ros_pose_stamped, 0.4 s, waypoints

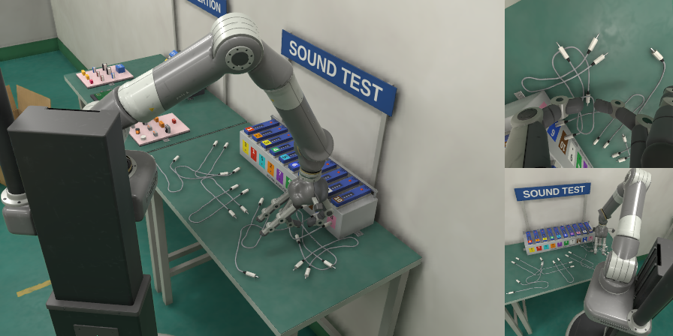R 220 -499 899, -1 2 -100, -25 97 2, 16, tips 0 -21 158, 30 125 157, 0 18 160, -30 124 157. Base. Camera -973 -443 1912, 82 7 -57, 9 -100 1
pose: {position: {x: 0.2203, y: -0.4994, z: 0.8994}, orientation: {x: 0.125, y: -0.992, z: -0.012, w: 0.001}}
gripper: {position: 0.0160}
thumb: {thumb_x: 0.0000, thumb_y: -0.0208, thumb_z: 0.1579}
index: {index_x: 0.0303, index_y: 0.1247, index_z: 0.1571}
middle: {middle_x: 0.0000, middle_y: 0.0185, middle_z: 0.1601}
ring: {ring_x: -0.0303, ring_y: 0.1245, ring_z: 0.1566}
base: {forward: 0.0000, left: 0.0000, turn_left: 0.000}

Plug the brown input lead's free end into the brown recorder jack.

pose: {position: {x: 0.2189, y: -0.4968, z: 0.8680}, orientation: {x: 0.122, y: -0.992, z: -0.012, w: 0.001}}
gripper: {position: 0.0161}
thumb: {thumb_x: 0.0000, thumb_y: -0.0212, thumb_z: 0.1587}
index: {index_x: 0.0303, index_y: 0.1246, index_z: 0.1571}
middle: {middle_x: 0.0000, middle_y: 0.0181, middle_z: 0.1597}
ring: {ring_x: -0.0303, ring_y: 0.1246, ring_z: 0.1566}
base: {forward: 0.0001, left: 0.0000, turn_left: 0.000}
